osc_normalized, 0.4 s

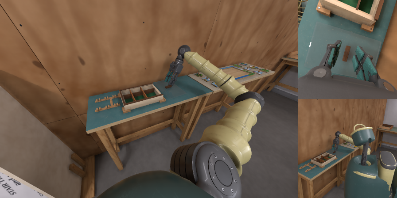R 482 -701 64, 14 37 -92, 94 -35 0, 44. Camera 109 -79 458, 54 -56 -63, -72 -69 -1

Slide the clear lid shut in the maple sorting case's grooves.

[0.017, -0.004, -0.152, 0.000, 0.000, 0.000, 0.21]
